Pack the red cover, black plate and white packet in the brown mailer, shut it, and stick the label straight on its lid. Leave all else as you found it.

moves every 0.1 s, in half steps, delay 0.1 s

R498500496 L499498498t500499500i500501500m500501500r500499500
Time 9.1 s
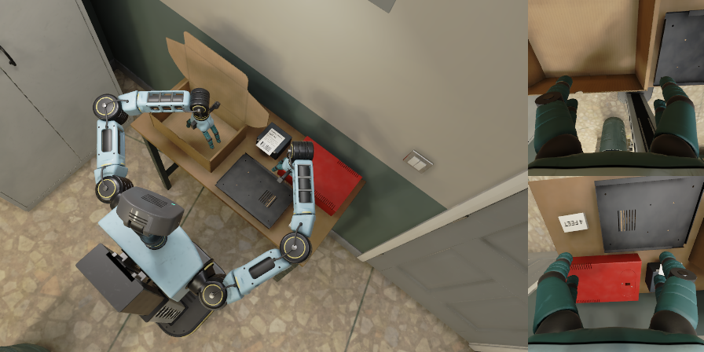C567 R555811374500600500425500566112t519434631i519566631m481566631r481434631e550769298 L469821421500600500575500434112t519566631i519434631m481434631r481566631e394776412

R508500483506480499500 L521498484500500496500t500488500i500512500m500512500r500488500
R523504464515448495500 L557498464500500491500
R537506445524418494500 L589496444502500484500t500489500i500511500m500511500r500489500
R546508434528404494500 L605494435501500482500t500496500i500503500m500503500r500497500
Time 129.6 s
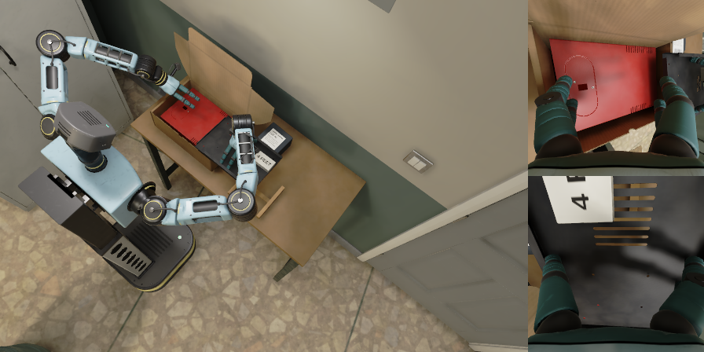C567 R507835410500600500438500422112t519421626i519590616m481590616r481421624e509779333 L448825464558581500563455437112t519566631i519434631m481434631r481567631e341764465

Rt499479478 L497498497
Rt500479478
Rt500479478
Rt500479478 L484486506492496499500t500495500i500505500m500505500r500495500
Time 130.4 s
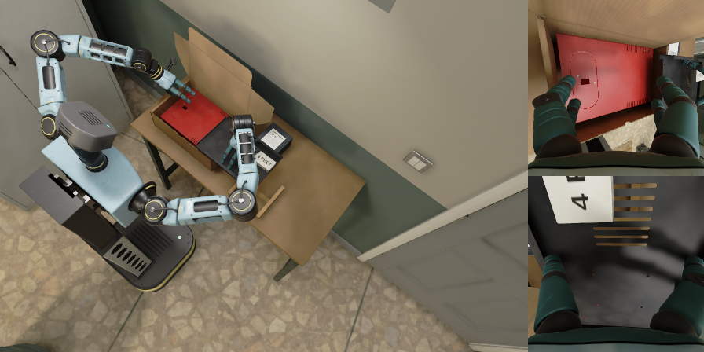C567 R507835410500600500438500422112t519421626i519590616m481590616r481421624e509779333 L442820467559580492566447447106t519561631i519439631m481439631r481562632e334765464

Rt499479478 L409422542437480494500t500495501i500508502m500508502r500492502e432530485
R488496510t499479478 L412428539435482493500t500499500i500501500m500501500r500498500e444526485
R462496533t500479478 L414432538435482495500t500496500i500507501m500507501r500494501e453526485
R438496557t500479478 L415436537434480494500t500501499i500498499m500498499r500501499
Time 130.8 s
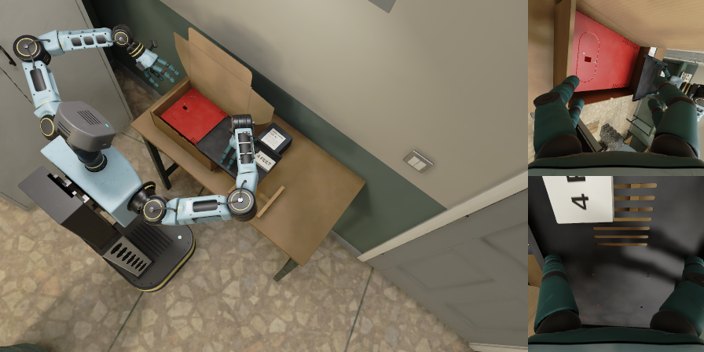C567 R506835411500600500438500422112t519421626i519590616m481590616r481421624e509779334 L427807474565571471568430479097t519557632i519444632m481444632r481557632e320770461

R423494570t500479478 L414438538435480495500t500497500i500504500m500505500r500497500
R420494575t500479478e478486585 L414442538435480495500t500502500i500497499m500497499r500503499
R420494575502500499500t500479478e473486585 L415442534435480495500t500502500
R420496572t500479478e467486587 L430450526445484495500r500503499
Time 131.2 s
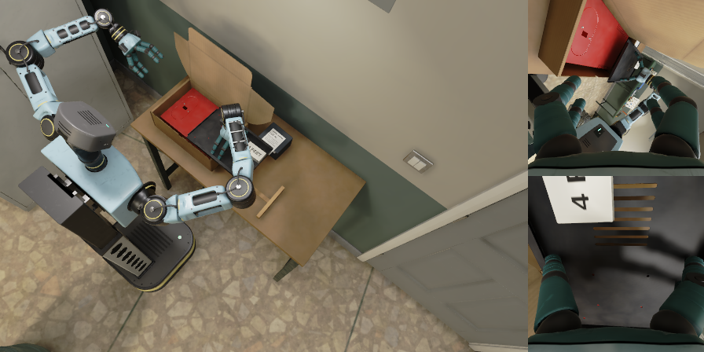C567 R495835422500600500438500422112t519421626i519590616m481590616r481421624e507778346 L413796480571554455566426515094t519556632i519445632m481446632r481555632e313775458

R421494571t499479478 L455468515465490496500
R421494571t499479478
R423494573504498499500t500479478 L496496498
R423496573t500479478
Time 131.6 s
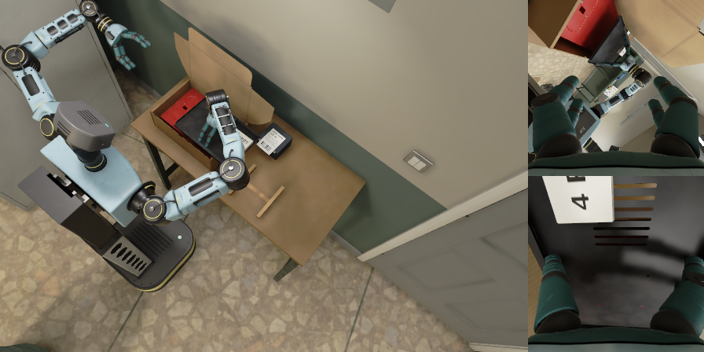C567 R481835435501600500437500422112t519421626i519590616m481590616r481421624e501776361 L404789484576540449562431538099t519558631i519443631m481443631r481558631e309778457

R424496571t500479478e442498577
R427502566t500479478
R438512557502500499500t500479478
R455528542t500479478
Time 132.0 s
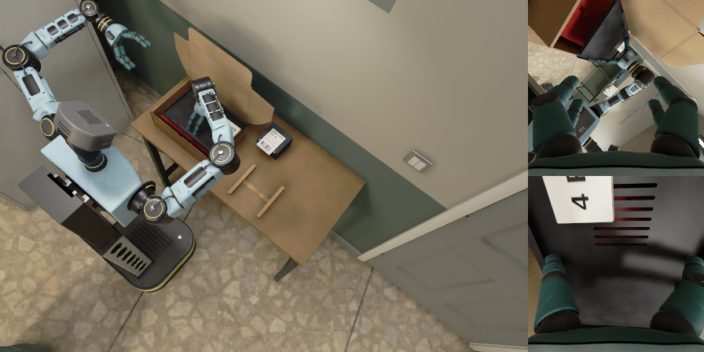C567 R468835448501600501438501422112t519421626i519590616m481590616r481421624e492776374 L404789484576540449562431538099t519558631i519443631m481443631r481558631e309778457

R475544527t500479478
R491558514t499479478
R500560506t499479478
R503554500t500479478
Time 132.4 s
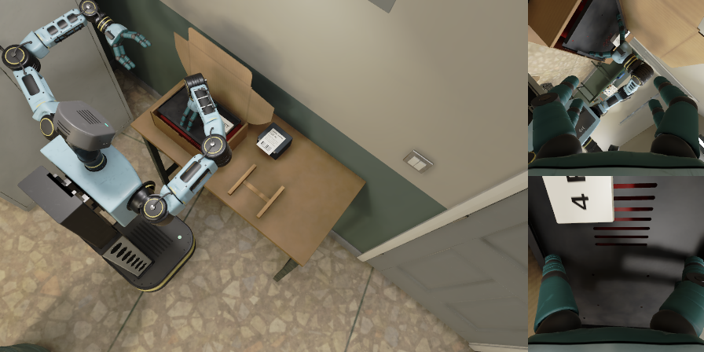C567 R462842454502600501438502422112t519421626i519590616m481590616r481421624e486781381 L404789484576540449562431538099t519558631i519443631m481443631r481558631e309778457

R502542499t500479478
R500526497t500479478
R499512496t500479478
Rt500479478
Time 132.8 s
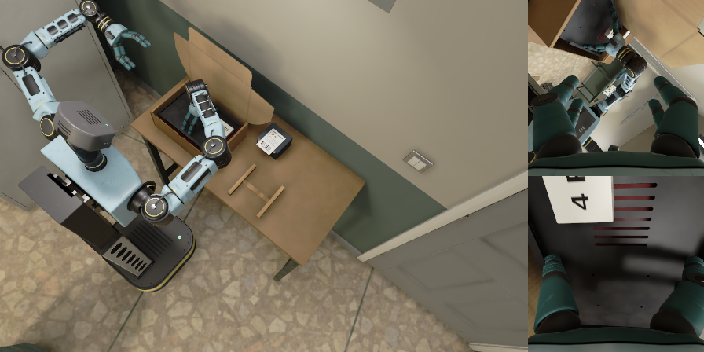C567 R462851455502600501438502422112t519421626i519590616m481590616r481421624e485785382 L404789484576540449562431538099t519558631i519443631m481443631r481558631e309778457

Rt500479478
Rt500479478
Rt499479478
Rt499479478
Rt500479478
Rt500479478 L500498494
Rt500479478
Rt500479478
Rt500479478
R500496497t500479478
Rt499479478
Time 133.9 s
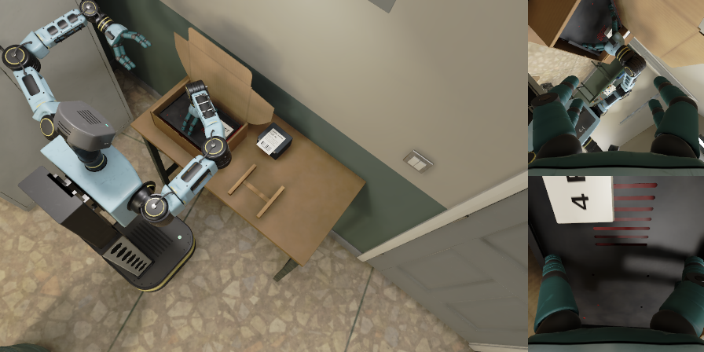C567 R462852455502600501438502422112t519421626i519590616m481590616r481421624e486786382 L404789484576540449562431538099t519558631i519443631m481443631r481558631e309778457

Rt500485484i500518478m500518478r500471471
R500494497t500497494i500502498m500501498r500491493
Rt500498496i500497501m500497501r500497497
R500492497t500499499i500492504m500497501e496490501
R499492496i500496502m500495503r500500499
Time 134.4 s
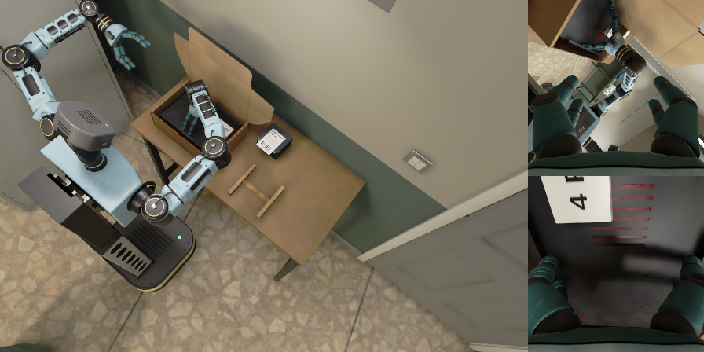C567 R463852455502600501438502422112t519420622i519588618m481588618r481420623e486785382 L404789484576540449562431538099t519558631i519443631m481443631r481558631e309778457

R502492496m500499501
R500494497t500507504i500492505m500490506r500511505
Rt500515507i500481510m500480510r500523509
Rt500500501i500499500m500500499r500499500 L502498496
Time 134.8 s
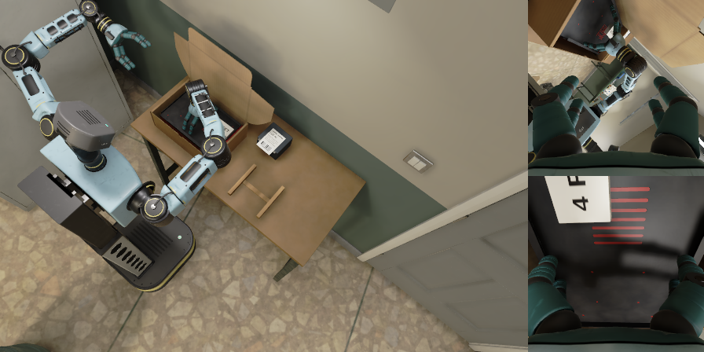C567 R463851455502600501438502422112t519420622i519582621m481583621r481421623e485784382 L404789484576540449562431538099t519558631i519443631m481443631r481558631e309778457

Rt500494497i500503498m500504498r500491496
Rm500508496r500487494
Rm500503498
Ri500502499
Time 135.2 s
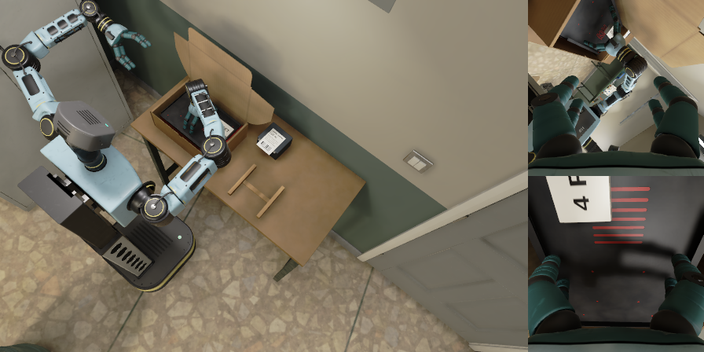C567 R462850455502600501438502422112t519421623i519579623m481580623r481422624e485784382 L404789484576540449562431538099t519558631i519443631m481443631r481558631e309778457

hold
R502498496
hold
R503498495
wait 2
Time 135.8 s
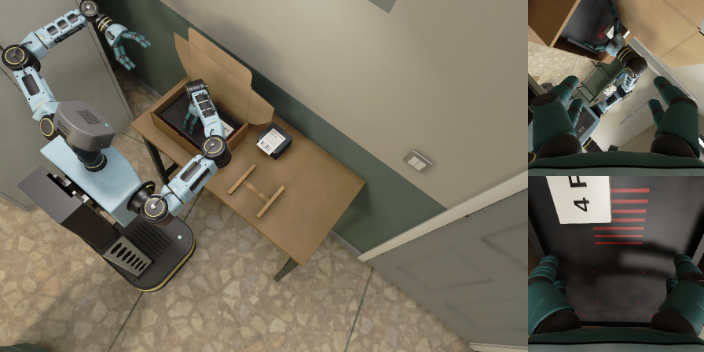C567 R463850455502600501438502422112t519420622i519580622m481580622r481420622e485784382 L404789484576540449562431538099t519558631i519443631m481443631r481558631e309778457

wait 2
L499498498
L494498502500498500500
L487496509501494502500
L476494515501490502500
